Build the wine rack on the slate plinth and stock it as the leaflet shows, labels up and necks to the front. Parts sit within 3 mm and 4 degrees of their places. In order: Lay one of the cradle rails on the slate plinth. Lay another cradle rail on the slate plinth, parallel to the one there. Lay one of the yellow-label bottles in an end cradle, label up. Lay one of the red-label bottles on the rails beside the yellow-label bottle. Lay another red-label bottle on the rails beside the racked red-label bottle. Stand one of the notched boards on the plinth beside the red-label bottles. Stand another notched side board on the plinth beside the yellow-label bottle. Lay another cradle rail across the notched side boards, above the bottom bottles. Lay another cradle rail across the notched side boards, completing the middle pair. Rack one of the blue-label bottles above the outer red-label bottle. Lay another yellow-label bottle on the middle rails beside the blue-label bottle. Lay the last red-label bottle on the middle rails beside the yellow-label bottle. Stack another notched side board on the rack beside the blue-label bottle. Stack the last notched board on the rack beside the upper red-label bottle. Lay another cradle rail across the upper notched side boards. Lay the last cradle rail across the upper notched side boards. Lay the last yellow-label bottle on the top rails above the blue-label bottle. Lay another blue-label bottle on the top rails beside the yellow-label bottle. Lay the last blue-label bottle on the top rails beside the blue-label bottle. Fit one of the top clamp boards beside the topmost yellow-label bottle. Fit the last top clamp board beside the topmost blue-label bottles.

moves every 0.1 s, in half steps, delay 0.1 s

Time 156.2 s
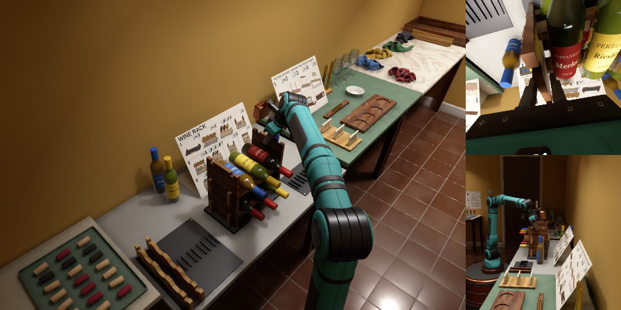C540 R545708522471591529431501428026

R483410477
R461398451499500501500
R435402421499500501510
R413420395
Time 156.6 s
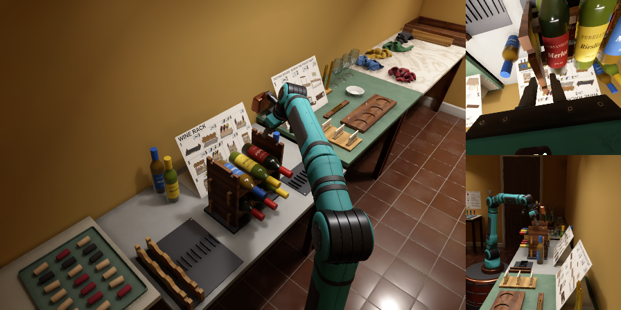C540 R542696518471591528431500428027

R396444375499498499500
R389466365
R387484359
R386496357497500500500
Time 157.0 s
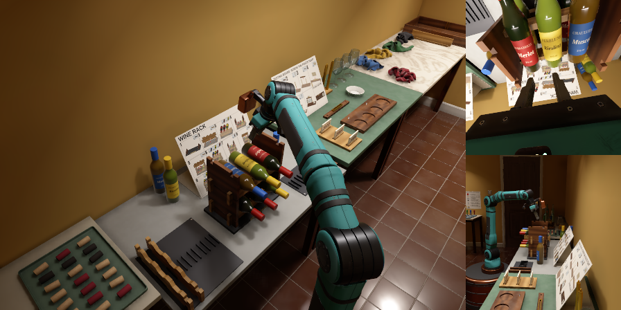C540 R527688501471592528431500428036

R386506357
R387516359496500498500
R388526360496500498500
R390542362496500499500
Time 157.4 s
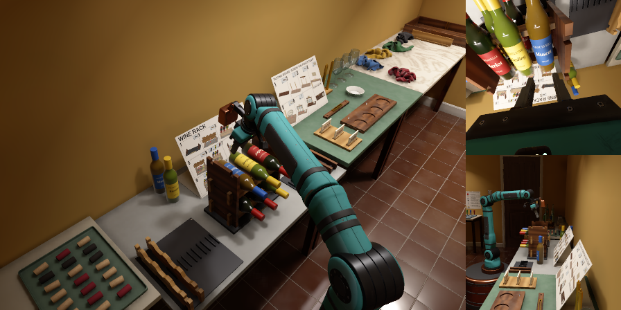C540 R510689481472592527431500428036

R394556366496500499500
R399574369496500499500
R405588375
R409602380497500497500
